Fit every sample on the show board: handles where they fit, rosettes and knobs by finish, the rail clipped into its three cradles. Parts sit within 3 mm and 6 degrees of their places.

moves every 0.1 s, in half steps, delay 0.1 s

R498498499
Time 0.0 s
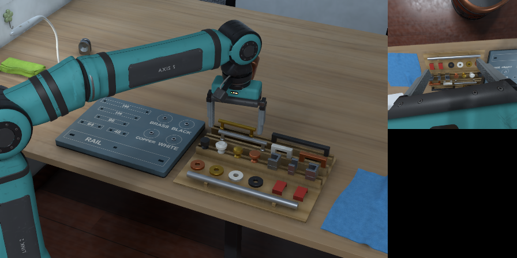C535 R521728572500600500404500529110

R499504511500488500500
R499512532500472500500
R501526562500450500500
R503538592500432500500
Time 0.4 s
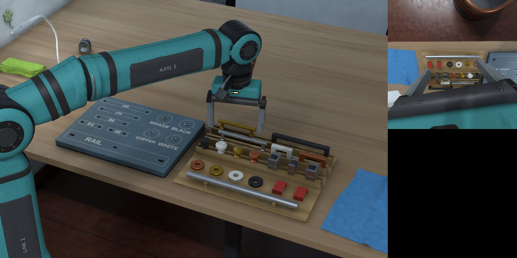C535 R521730576500600500401500516110

R504548613500418500500
R505552624500408500500
R503552623502404500500
R502550617502402500500
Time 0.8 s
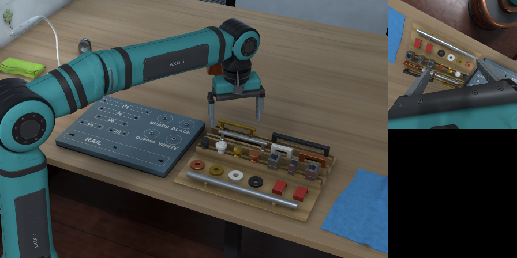C535 R522740599500600499409500459110

R502544605502404501500
R502538594502408501500
R502532578502418501500
R502526564500430500500
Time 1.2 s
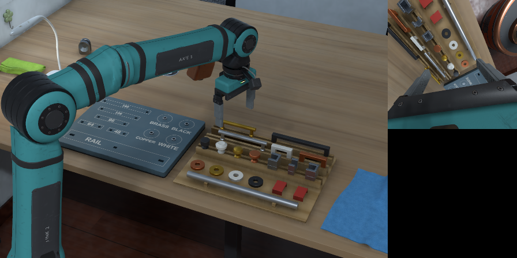C535 R523746613500600500438500422110

R499518547500450500500
R500512533
R499506519
hold
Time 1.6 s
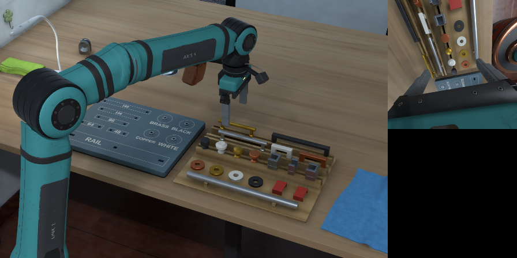C535 R523749620500600499456499410110

R498498501502500499500
hold
hold
hold
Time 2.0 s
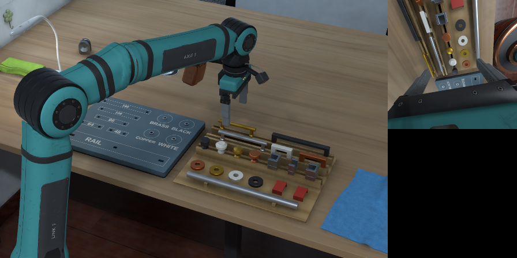C535 R523749620500600500456500410110

hold
R497496499
R495494498
hold
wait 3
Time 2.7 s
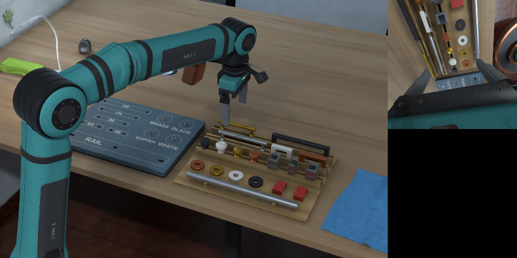C535 R523749620500600500456500410110

E497510
E488535
E477569
E468599
E463614
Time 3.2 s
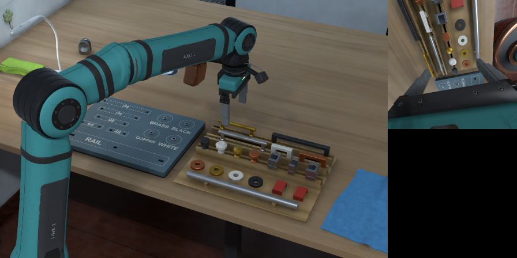C535 R523749620500600500456500410110

E465609
E472585
hold
hold
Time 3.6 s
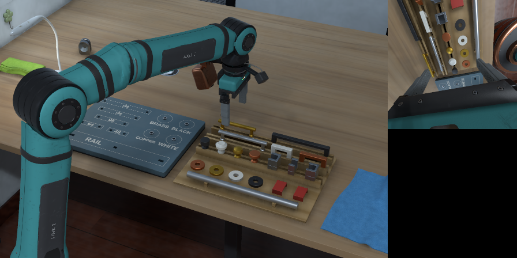C535 R523749620500600500456500410110

hold
hold
hold
hold
hold
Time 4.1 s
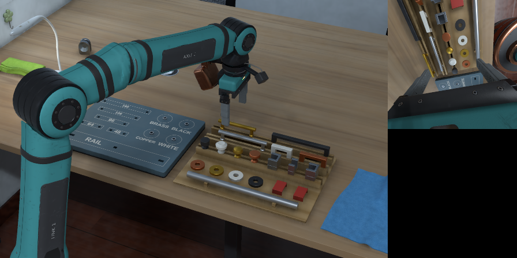C535 R523749620500600500456500410110

R521496506500500500460
R547496510500500500460
R586498521500500500460
R612500530500500500460
R628498535500500500471
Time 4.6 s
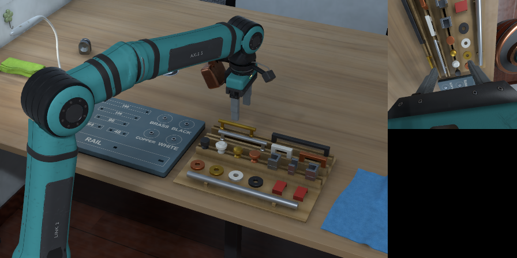C535 R532749622500600500456500410054

R636500536
R635510535
R628526531499502498500
R599556525
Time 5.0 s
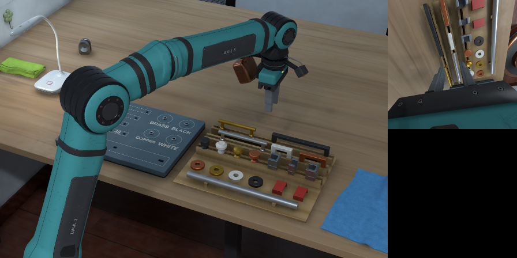C535 R555750628499600500456500410035

R563584516
R529596506
R510594502
R502578499
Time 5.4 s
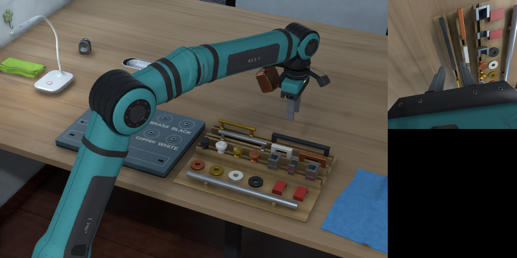C535 R566764631500600499455499410035

R497566499
R497546499
R497530499
R497514499
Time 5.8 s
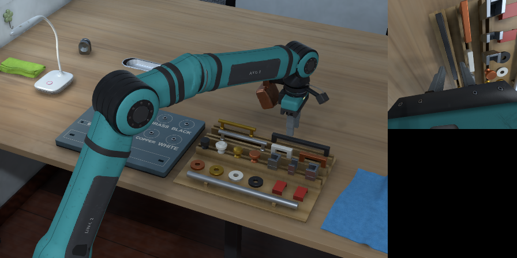C535 R566775631500600499455500410035

hold
hold
hold
R500516500
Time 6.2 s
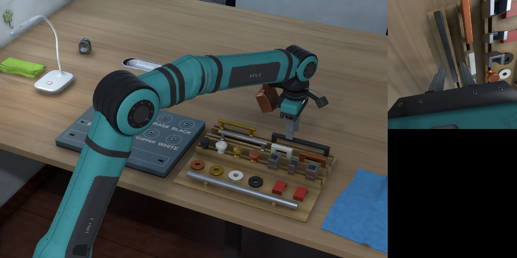C535 R566776631500600499455500410035

R501532502
R501540502
R498534501
R497520499
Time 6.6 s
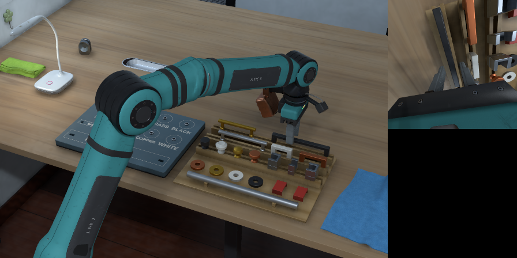C535 R567782632500600499455499410035

hold
hold
hold
R497498499500498500465
hold
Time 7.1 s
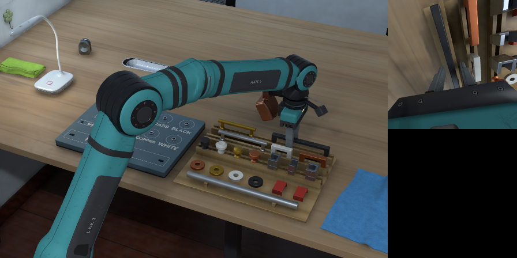C535 R567784632500600499456499410025

hold
hold
R497484499
R497462499
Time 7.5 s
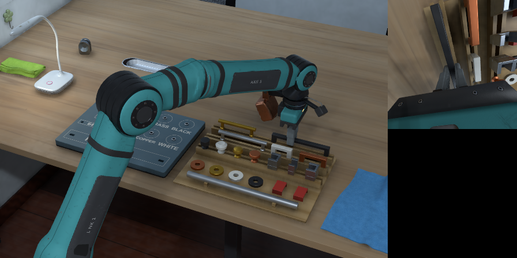C535 R566784632500600499456499410013

R492430502
R483400506
R456398519
R424418535
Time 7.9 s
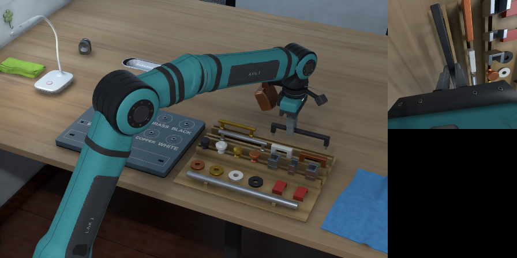C535 R564770633500600500456500410013

R395450549
R377474558
R370490558
R371494558
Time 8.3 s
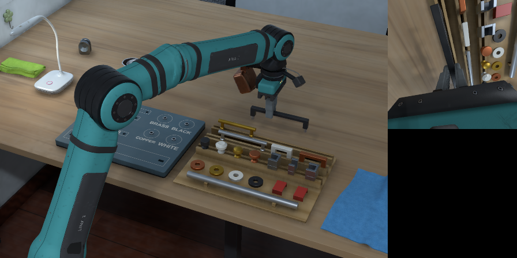C535 R545764642500600499456499410013

R371498558
R371496560
R370498561
R369496559
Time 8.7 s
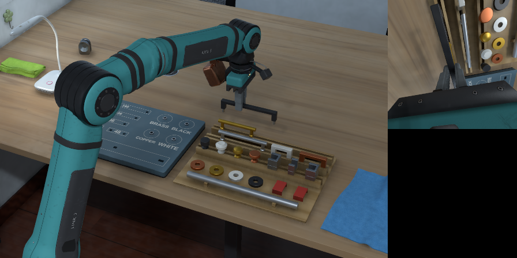C535 R521765654500600499456499410013

R369496559
R369496559
R370496561
R370496561
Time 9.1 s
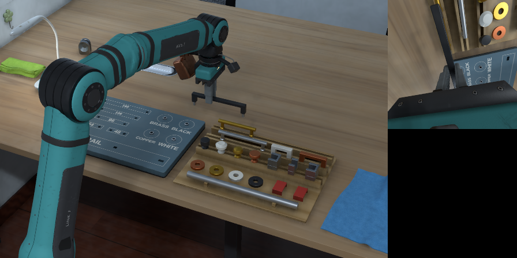C535 R502764662500600499456499410013

R370498561
R371498560
R371498560
R371496559
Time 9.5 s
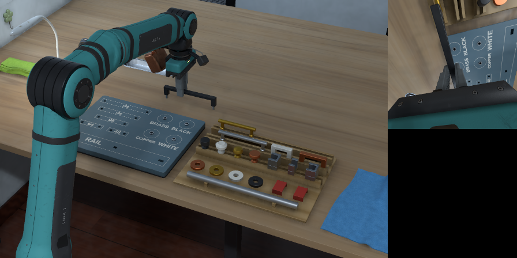C535 R481765673500600499456499410013

R369498559
R370496561
R370498561
R371498560
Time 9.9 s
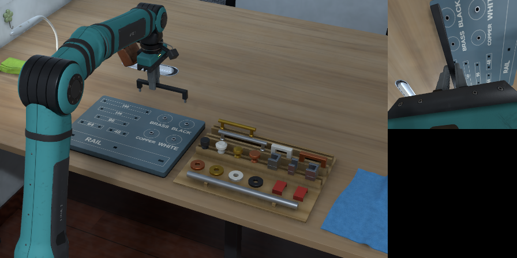C535 R459765683500600499456499410013

R375504559
R382510555
R400526546
R425546534
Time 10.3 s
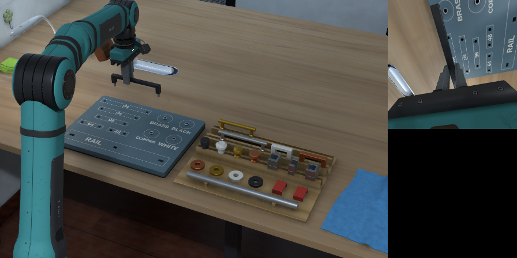C535 R439767693500600499456499410013

R454560520
R478560509
R492550502
R497536499
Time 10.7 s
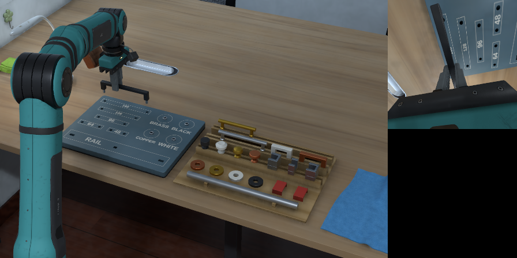C535 R433777695500600499456499410013

R499522498
hold
R501502497
hold
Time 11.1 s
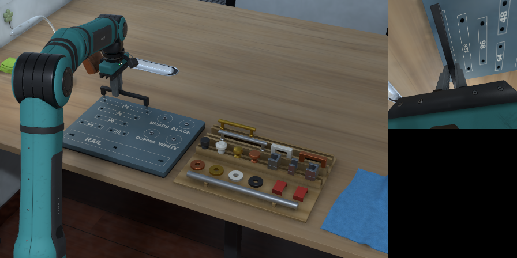C535 R433780695500600499456499410013

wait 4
R502496499
hold
hold
R501496497
hold
hold
R501504497
R500512496
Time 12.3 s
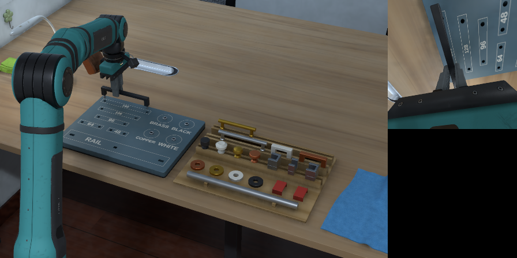C535 R434780695500600499456499410013

R500518496
R501518497
R499516498
R499518498
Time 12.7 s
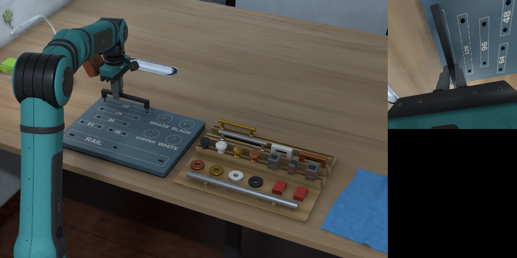C535 R434783695500600499456499410013

R499524498
R501530497
R501518497500500500500
hold
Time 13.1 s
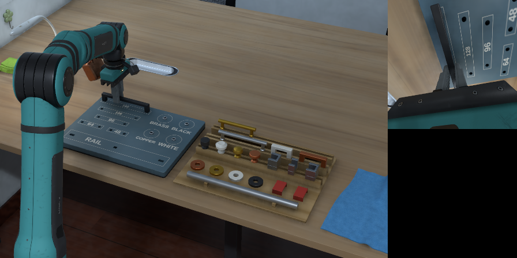C535 R433786695500600500456500410013

hold
hold
R501506497501500502512
hold
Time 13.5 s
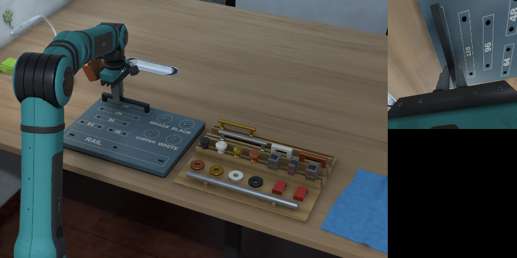C535 R433787695500600500456500410021

hold
hold
R499484498
R499464498
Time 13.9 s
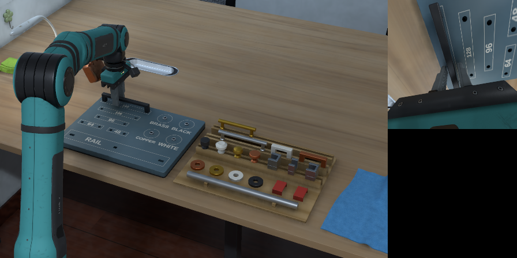C535 R434787695499600500456500410025

R513442489
R537424475
R566428457500500500511
R592448442
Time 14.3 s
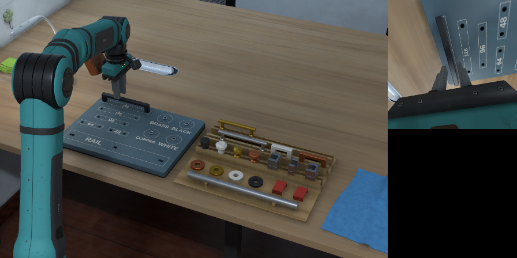C535 R438777692499600500456500410029

R608472430
R617490425
R619496424
R616498424499502498500
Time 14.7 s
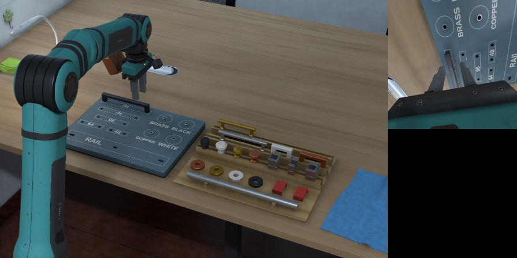C535 R459774679499600500456500410036

R617498425
R616496423
R617496425499500498500
R617496425
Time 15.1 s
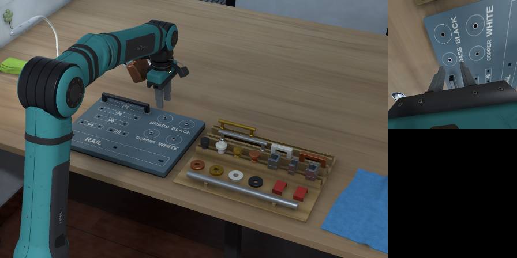C535 R479774667499600500456500410036

R617498425
R617498425
R617498425
R617498425
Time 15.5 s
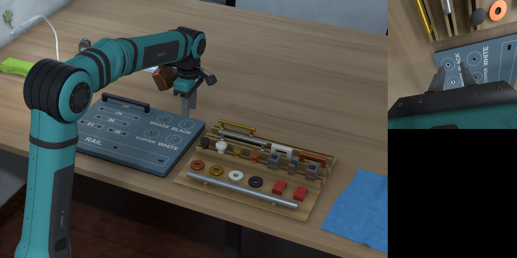C535 R496774656499600500456500410036

R611498427
R606498430
R596498437
R584498445
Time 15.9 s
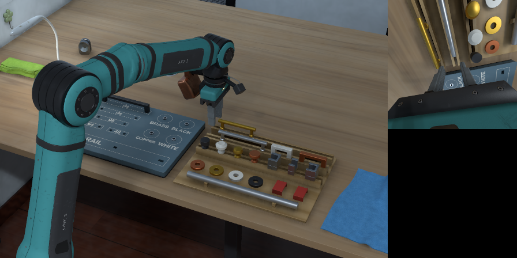C535 R515774644499600500456500410036

R571498454
R557500461
R541504471
R524508481
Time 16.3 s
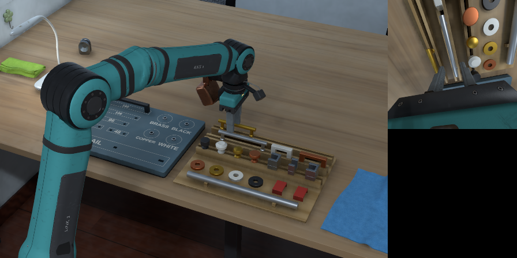C535 R526774637499600500456500410036

R511508490
hold
hold
hold
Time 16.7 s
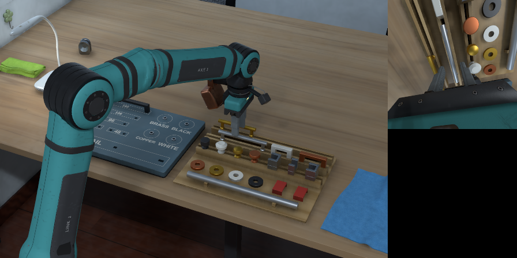C535 R527776636500600500456500410036

hold
hold
R496496502
hold
R496496500
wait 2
R497516499
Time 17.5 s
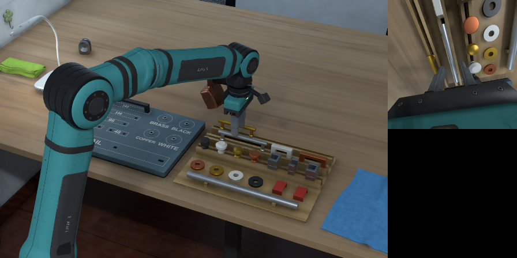C535 R527776636500600500456500410036

R496532497
R496540497
R496534497
R497522499
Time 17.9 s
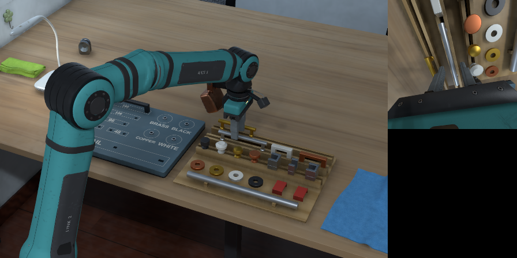C535 R527781636500600500456500410036

hold
R499502498
hold
R499498498500500500464
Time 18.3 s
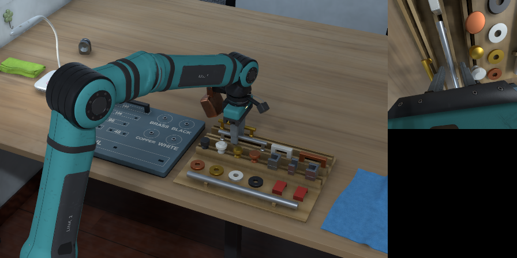C535 R527783636500600500456500410036

hold
hold
hold
hold
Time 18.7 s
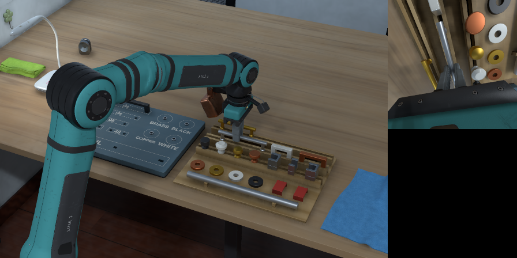C535 R527783636500600500456500410011

hold
R497486499
R497466499
R490436503
R478410509
R452408521
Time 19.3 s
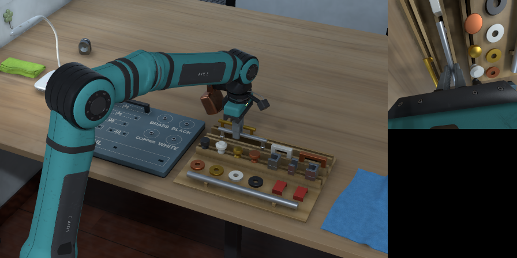C535 R526775637500600500456500410011

R422426536
R397456549
R383480558
R378490560
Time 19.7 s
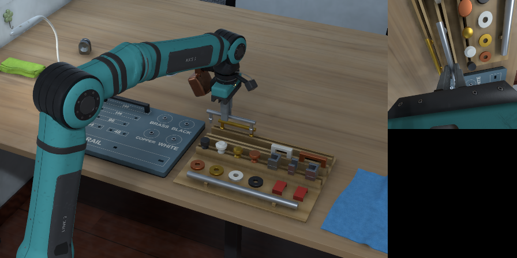C535 R514766643500600500456500410011

R377496558
R377498558
R377498558
R375496559
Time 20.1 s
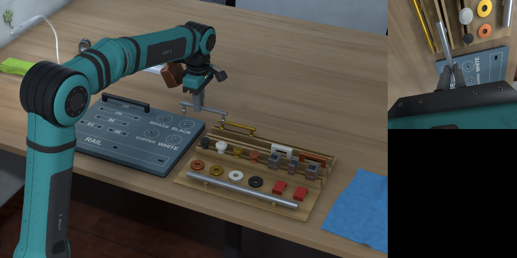C535 R494766653500600499456500410011

R375496559
R375498559
R378498560
R378498560
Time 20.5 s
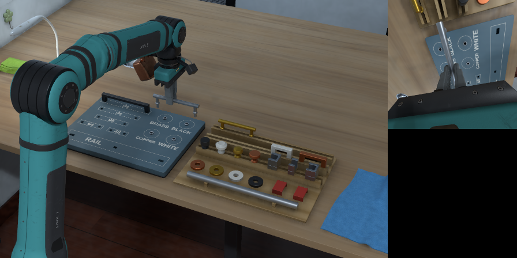C535 R473766663500600499456500410011

R378498560
R375498559
R377498558
R381502557
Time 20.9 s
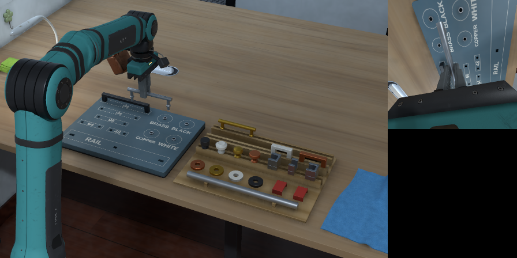C535 R453766673500600499456500410011

R391510554
R407526546
R430542535
R454550520
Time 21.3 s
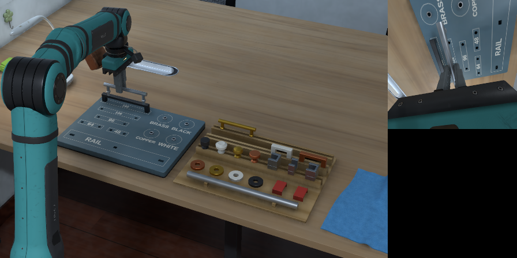C535 R435769682500600499456500410011

R478552509
R490544503
R497532499
R500520500
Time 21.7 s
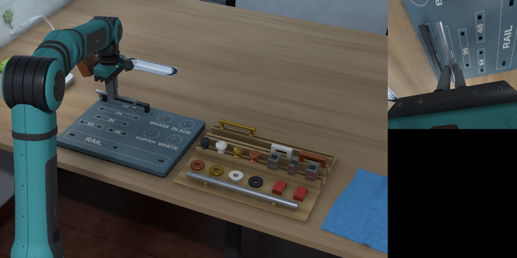C535 R431777684500600500456500410011

hold
hold
hold
hold
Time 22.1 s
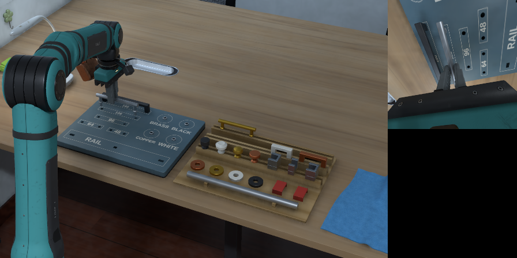C535 R431780684500600500456500410011

hold
hold
R503498496
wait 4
R499504498
R501510497
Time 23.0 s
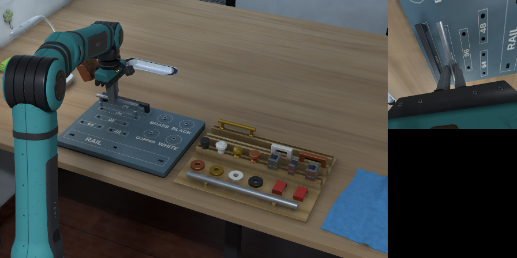C535 R431780684500600500456500410011

R502516499
R502516499
R500516500
R499518498
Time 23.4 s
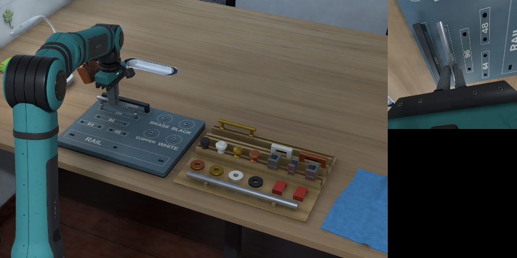C535 R431782684500600500456500410011

R499524498
R501522497
hold
R501508497
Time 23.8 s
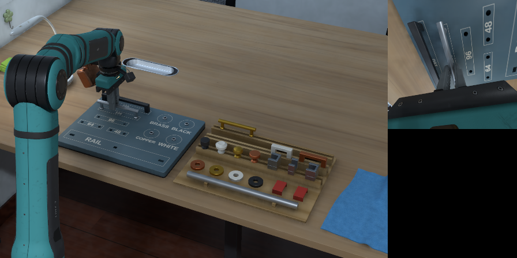C535 R431786684500600500456500410011

hold
hold
R501508497498500501515
hold
hold
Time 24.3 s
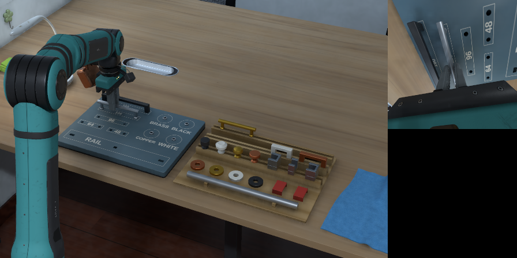C535 R431787684500600499456499410026

hold
R498482496
R499462498
R516442492502500499510
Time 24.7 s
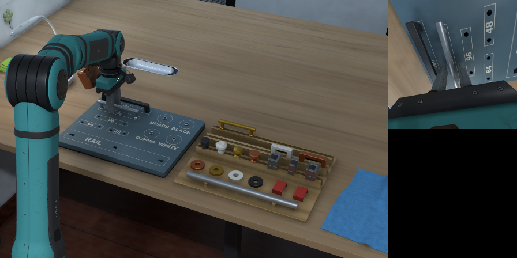C535 R431784684500600499456499410029

R545428482
R581434469
R609452462
R625476454
